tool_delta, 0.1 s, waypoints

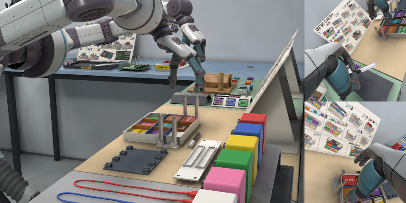R 105 272 1361, 4 100 -5, 66 -7 -75, 100, tips 22 -2 153, 34 118 155, 9 119 155. L 162 253 1672, 0 100 1, -57 0 82, 0, tips 24 -45 134, 28 -69 136, 9 -56 80. Base. Camera 406, 0 23 97, 100 2 0

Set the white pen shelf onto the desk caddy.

R470533506501501493482t500511500i500490500m500489500 L501499499499500500501t500497499i501504498m500500500 B500499499
